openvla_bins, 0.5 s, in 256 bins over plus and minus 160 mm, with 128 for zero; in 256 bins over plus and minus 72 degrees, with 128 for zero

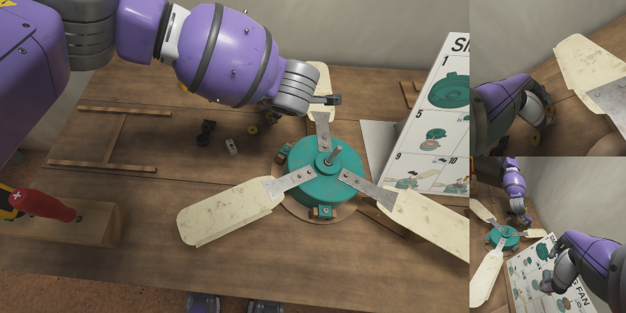R 440 -73 208, 1 48 88, -60 -70 39, 16, tips 17 25 106, 17 69 108, 6 44 74, -10 40 66. L 90 -104 569, 0 48 88, 12 87 -47, 18, tips 15 -31 123, 24 -64 125, 6 -64 125, -10 -42 57. Base. Head 6 61. Camera 471, 0 -48 -88

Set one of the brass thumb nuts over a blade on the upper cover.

128 128 128 128 128 128 43 128 128 128 128 128 128 128 128 128 128 128 128 121 107 70 128 124 121 9 127 127 128 128 128 128 128 128 128 128 127 128 128 128 128 128 128
